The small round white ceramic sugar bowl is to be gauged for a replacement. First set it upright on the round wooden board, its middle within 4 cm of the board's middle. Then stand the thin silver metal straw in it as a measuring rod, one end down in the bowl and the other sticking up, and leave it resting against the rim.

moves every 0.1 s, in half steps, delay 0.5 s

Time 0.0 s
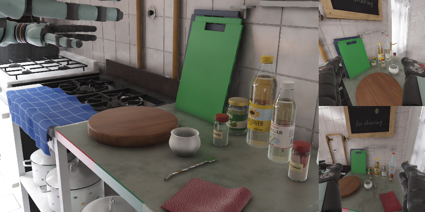C518 R464500401569507572572509431152t500408677i515590678m485590678e358436320 L440531524600507495494506400152t500592677i515409678m485409678e358441503

hold
L510506491500504504500t500496500i500504500m500504500
L525514480503508510500t500493500i500508500m500508500
L546526467505514515500t500490500i500510500m500510500
L563536456506520522500t500490500i500510500m500510500
L575544448506522528500t500491500i500510500m500510500
L576546444505520530500t500493500i500504500m500504500
L576546444506516528500t500499500i500499500m500499500
L575548446506514528500t500498502i500505501m500505501
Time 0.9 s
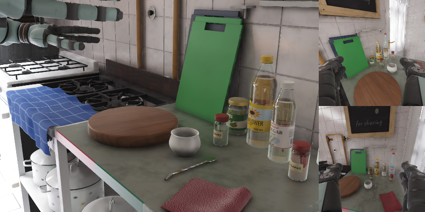C518 R464500401569507572571509431152t500408677i515590678m485590678e358436320 L445534519599513489488508401145t500585677i515417678m485417678e359441503

L575550446508512529500t500504500i500501500m500501500
L575552446507510531500t500499499i500502499m500502499
L575552446505506530500t500496500i500502500m500502500
L576554449506504528500t500483501i500511501m500511501
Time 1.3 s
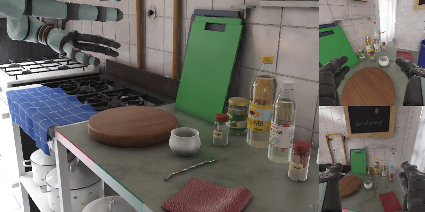C518 R464500401569507572571509431152t500408677i515590678m485590678e357436320 L461544508591532475471508405128t500576677i515425678m485425678e364442503

L576556450506500528500t500499500i500499500m500499500
L574556450507498526500i500497499m500497499
L574558450507494526500
L572560453507490526500t500503499
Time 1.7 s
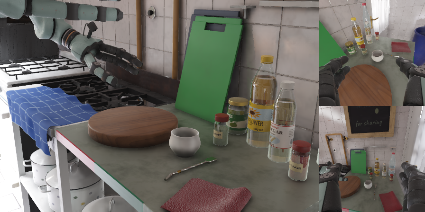C518 R464500401569507572571509431152t500408677i515590678m485590678e357436320 L474554497582549470463506407127t500577677i515427678m485427678e370444504

L563552461506488522500
L547540469504488517500
L529524481503492510500
L511510494502496505500
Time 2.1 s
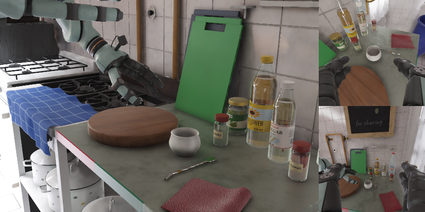C518 R464500401569507572571509431152t500408677i515590678m485590678e357436320 L492568485569567473462501407124t500574677i515428678m485428678e389452505

hold
L499498502
hold
Lt500498500i500501500m500501500
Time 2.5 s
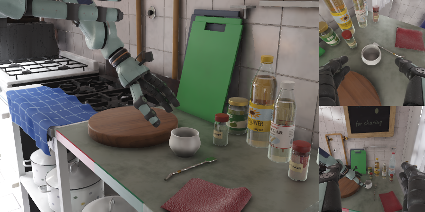C518 R464500401569507572571509431152t500408677i515590678m485590678e357436320 L502578478562576479469499405125t500574677i515427678m485427678e401458501

L507510499t500494500i500505500m500505500
L519528497i500508500m500508500
L533548492t500494500i500506500m500506500e554528472
L543562489t500494500i500506500m500506500e565540468
L541560488t500499500i500505500m500505500e562542469
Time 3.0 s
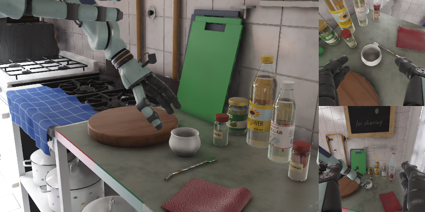C518 R464500401569507572571509431152t500408677i515590678m485590678e358436320 L503578478561577480469500405125t500574677i515427678m485427678e401458501

L533550492e551538475
L526538493t500499500e538530481
L522530494t500497500e530526484
L515520495t500498500i500503500m500503500e520516488
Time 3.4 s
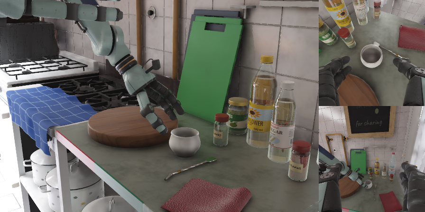C518 R464500401569507572571509431152t500408677i515590678m485590678e357436320 L507585477561577480469500405112t500568677i515433678m485433678e411464497

Lt500492501i500507501m500507501e509506493
L502500501t500499500i500501501m500501501
Li500498500m500498500
Li500500499m500500499
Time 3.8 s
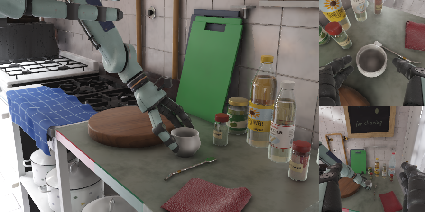C518 R464500401569507572571509431152t500408677i515590678m485590678e358436320 L514596475561577480469500405106t500566677i515438678m485438678e420471493

Lt500498500i500505500m500505500
Lt500494500i500509500m500509500
Lt500490499i500511500m500511500
Lt500489500i500511500m500511500
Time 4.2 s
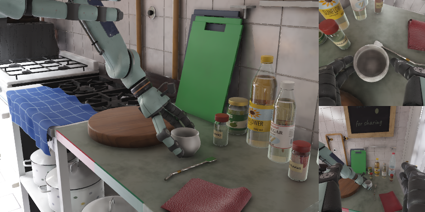C518 R464500401569507572571509431152t500408677i515590678m485590678e358436320 L516597475561577480469500405098t500562677i515441679m485441679e421472492

Lt500491500i500505500m500505500
Lt500504500i500501500m500501500
Lt500501500i500503500m500503500
Lt500497500i500506500m500506500
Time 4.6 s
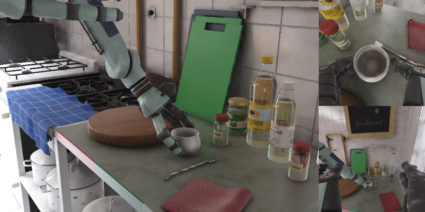C518 R464500401569507572571509431152t500408677i515590678m485590678e358436320 L516597475561577480469500405088t500558677i515448678m485448678e421472492

Lt500493500i500507500m500507500
hold
L499486502t500490499i500508499m500508499
L497466503
L493446508i500508499m500508499
L489438511
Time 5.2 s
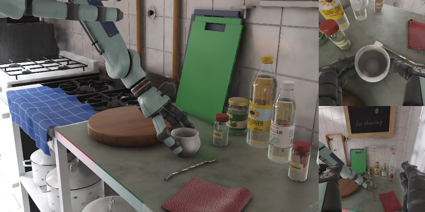C518 R464500401569507572571509431152t500408677i515590678m485590678e358436320 L516597475561577480469500405081t500556677i515452678m485452678e421472492

L486436514500498500500
L471444529500494500500
L453454548500490500500
L436472563500486500500
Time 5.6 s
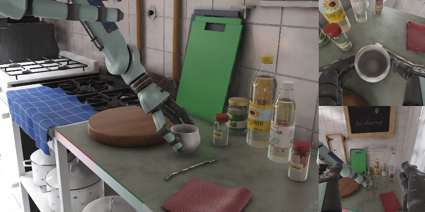C518 R464500401569507572572509431152t500408677i515590678m485590678e358436320 L515592475561577480469500405080t500555676i515453678m485453678e417469495

L431486570498484499500
L431496571498482499500
L431498576500482500500
L431498576502482501500
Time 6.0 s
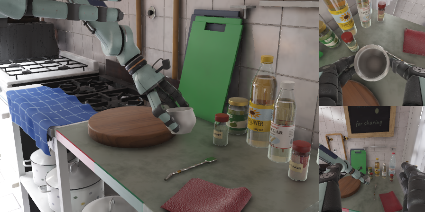C518 R464500401569507572572509431152t500408677i515590678m485590678e358436320 L509580482562577483474500404079t500555676i515453678m485453678e405462502

L429496575500482500500
L431500571500482500500
L435506571500484500500
L447516557501486503500
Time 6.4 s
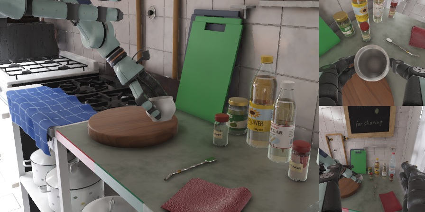C518 R464500401569507572572509431152t500408677i515590678m485590678e358436320 L495578498564576491486500401079t500555676i515453678m485453678e397454498

L461524543501488503500
L478518522500492500500
L490508509
hold
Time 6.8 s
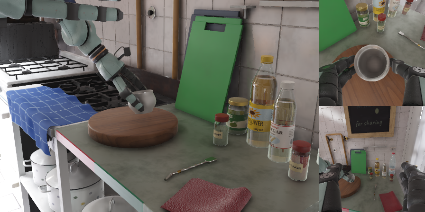C518 R464500401569507572572509431152t500408677i515590678m485590678e358436320 L482578512565576498497500400079t500555676i515453678m485453678e392450499

hold
L503504499504500506500
L504508500510500513500
L505512498513500516500
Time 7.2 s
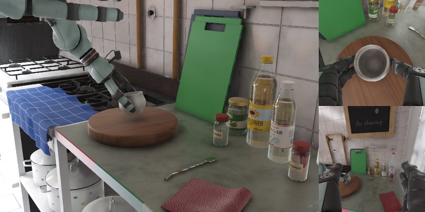C518 R464500401569507572571509431152t500408677i515590678m485590678e358436320 L475582520565576503505500400079t500555676i515453678m485453678e391451500

L503514497514500519500
L503518499511500515500
L503518499507500509500
L500512500
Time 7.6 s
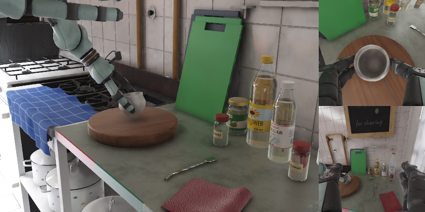C518 R464500401569507572571509431152t500408677i515590678m485590678e358436320 L475583520561579505505503400079t500555676i515453678m485453678e392451499

hold
hold
hold
L500502500t500493501i500505500m500505500
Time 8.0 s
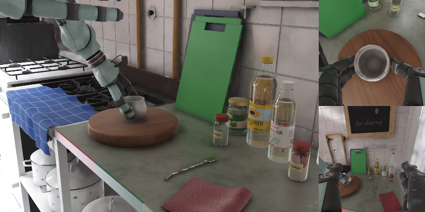C518 R464500401569507572571509431152t500408677i515590678m485590678e358436320 L476586520554584511504511401079t500555676i515453678m485453678e397451494

Lt500502503i500497502m500497502
Lt500521504i500477504m500478504
Lt500533501i500461501m500461501
Li500467499
Lt500517496
Lt500505498i500490497m500490497
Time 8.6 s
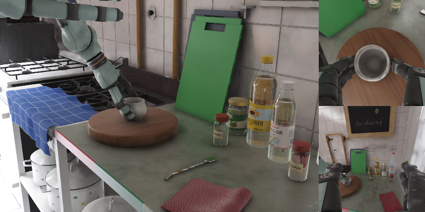C518 R464500401569507572571509431152t500408677i515590678m485590678e358436320 L476587520553584512503512401080t500555677i515453678m485453678e399452492

Lt500504498m500494498
Lt500503499
L498488499t500498499i500503499m500503499
L494468500t500493500i500507500m500507500
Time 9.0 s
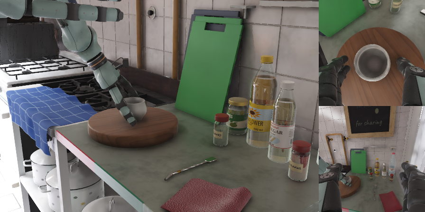C518 R464500401569507572571509431152t500408677i515590678m485590678e358436320 L476587520553584512504512401147t500587679i515417680m485417680e399452492

L488442497t500490500i500510500m500510500
L483420493t500489500i500510500m500510500
L492418477499496504500t500491500i500511500m500510500
L508428454494490509500t500493500i500511500m500510500
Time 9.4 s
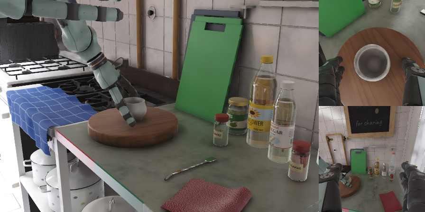C518 R464500401569507572571509431152t500408677i515590678m485590678e358436320 L476587520553584512504512401152t500592677i515410678m485410678e399451492

L528454434493484512500t500494500i500511500m500511500
L542486422492480514500t500494500i500511500m500511500
L549510414490480515500t500493500i500511500m500511500
L553518411490478515500t500493500i500511500m500511500
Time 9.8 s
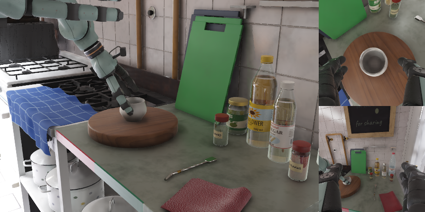C518 R464500401569507572572509431152t500408677i515590678m485590678e358436320 L473574519553584512504512401134t500579677i515423678m485423678e384444494

L555516410490478515500t500492500i500512500m500511500
L556516408490478515500t500492500i500512500m500511500e569532474
L553518409489478517500t500491499i500512496m500512497e567542488
L552522413489478517500t500491499i500511490m500512492e571550496
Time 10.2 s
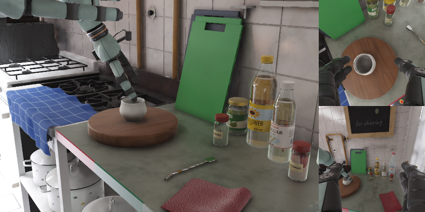C518 R464500401569507572571509431152t500408677i515590678m485590678e358436320 L478566507545588513513508401115t500572677i515434678m485434678e384442489

L554528414490478515500t500491500i500511486m500512488e574556497
L553534416490476515500t500491500i500510486m500510485e577566496
L550542417488476515500t500490496i500510491m500510489e579576497
L549550420488476515500t500489491i500510496m500510494e576586498
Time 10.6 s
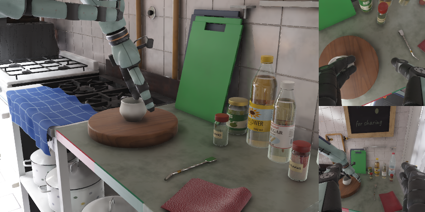C518 R464500401569507572571509431152t500408677i515590678m485590678e357436320 L490571485531594513531503405090t500562677i515450678m485448678e402449481

L545556425488476515500t500489486i500510499m500510498e575596500
L542562433490478515500t500490486i500506500m500510500e571604500
L536560443490480513500t500490491i500506500m500505500e560598496
L527552459492484510500t500492496i500505500m500505500e542582497
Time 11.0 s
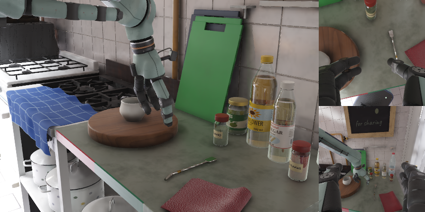C518 R464500401569507572571509431152t500408677i515590678m485590678e357436320 L501577467517598510547501412063t500551677i515465663m485464664e418463480

L517536474493490506500t500493499e526556500
L507516488t500494500e510526502
Lt500494500
L498500499t500494500m500501500
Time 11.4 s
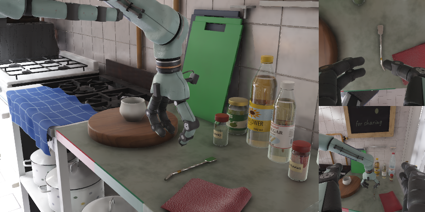C518 R464500401569507572571509431152t500408677i515590678m485590678e358436320 L510589451504600504561501421038t500536661i515475661m485476660e434485479

Lt500495500
L499508502t500497498i500503499m500503499
L500528500501498498500t500499500i500501500m500501500e506520511
L498542499t500499500m500499500e509532516
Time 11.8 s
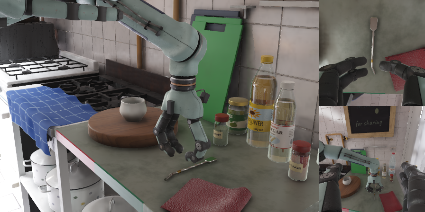C518 R464500401569507572571509431152t500408677i515590678m485590678e357436320 L512596447499600500566500425026t500528659i515479660m485479660e437492479

L498544499i500499500m500499500e508536518
L498534499e507532516
L499528497e505524509
L500522500
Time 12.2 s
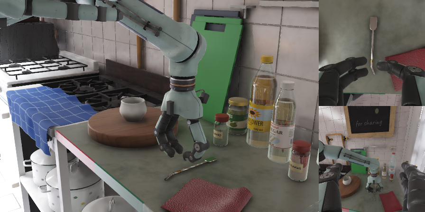C518 R464500401569507572571509431152t500408677i515590678m485590678e357436320 L512596447500600500566500425020t500522659i515480660m485480660e437492479

L500512500
hold
hold
L499504502m500499501
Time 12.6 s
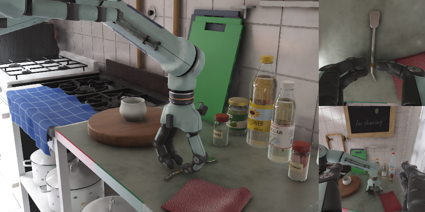C518 R464500401569507572571509431152t500408677i515590678m485590678e358436320 L512605446500600500566500425019t500522659i515480660m485480660e439501483

L499502502t500499501i500501501m500501501
L499500502t500495501i500504501m500504501
Lt500495500i500505500
L500502500i500505500m500505500
Lt500496500i500505500m500505500
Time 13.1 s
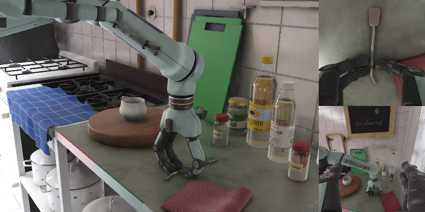C518 R464500401569507572571509431152t500408677i515590678m485590678e358436320 L512607446501600500567500425018t500521658i515480660m485480659e439501483

Li500505500m500505500
Lt500497500i500505500m500505500
Lt500496500i500505500m500505500
Lt500499500i500504500m500500501
Lt500500499i500500499m500500499
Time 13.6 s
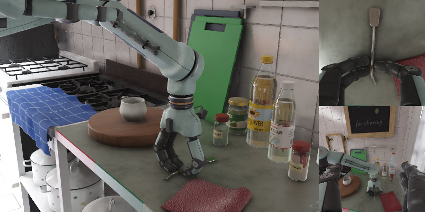C518 R464500401569507572571509431152t500408677i515590678m485590678e358436320 L512606446501600500567500425009t500516658i515485660m485485660e439501483

Lt500499498i500500499m500501499
L500494500
L500482500t500497499i500502499m500503499
L500476500
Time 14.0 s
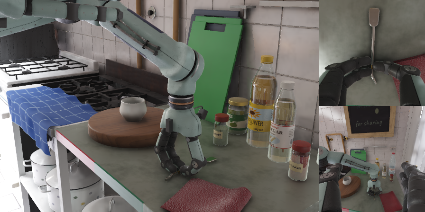C518 R464500401569507572571509431152t500408677i515590678m485590678e358436320 L512606446501600500567500425000t500513659i515491660m485490660e439501483

L498476499m500502500
L498478499
L500480500
L500486500i500503499
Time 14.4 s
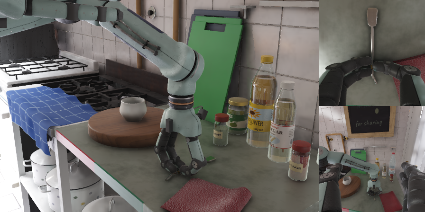C518 R464500401569507572571509431152t500408677i515590678m485590678e358436320 L512606446500600500567500425000t500513658i515491659m485490659e439501483

hold
hold
hold
L498490506496492500500
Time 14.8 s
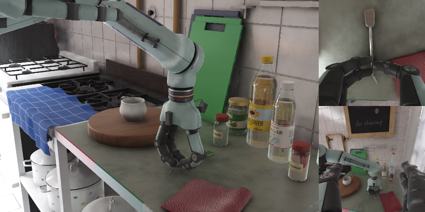C518 R464500401569507572571509431152t500408677i515590678m485590678e357436320 L512601446501600500567500425000t500513658i515491660m485491660e438497483

L497476512491484501500
L494460521487478501500e480484539
L492452525485474500500e474486554
L490450530483470500500e470492565
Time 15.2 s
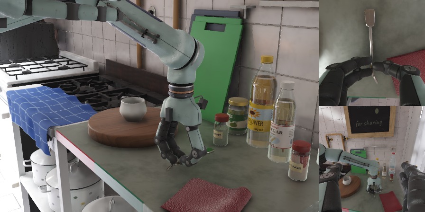C518 R464500401569507572571509431152t500408677i515590678m485590678e358436320 L512600446500600500567500425000t500513658i515491660m485491660e438497483

L489450532482468502500e464496568
L489452534480466501500e464502570
L488450536480466501500e462502569
L486454540480468501500e459500565
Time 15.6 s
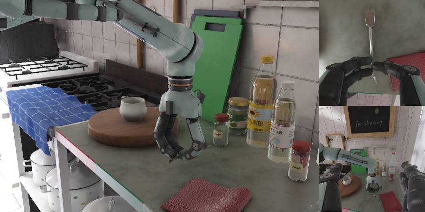C518 R464500401569507572572509431152t500408677i515590678m485590678e358436320 L511594449500600493575495434000t500513658i515491660m485491660e434494491

L486456542480468501500e456498562
L486458542480468501500e453508565
L485460543482468502500e452508561
L483462547482468502500e449508557
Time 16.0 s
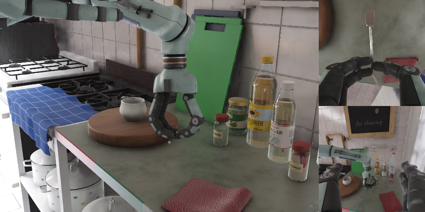C518 R464500401569507572572509431152t500408677i515590678m485590678e357436320 L509583456504598481589488456000t500513658i515491660m485491660e426493505

L483462547480468501500e447512558
L483462547480468501500e445514556
L483462547480468501500e445514551
L482462545480468501500e445512547
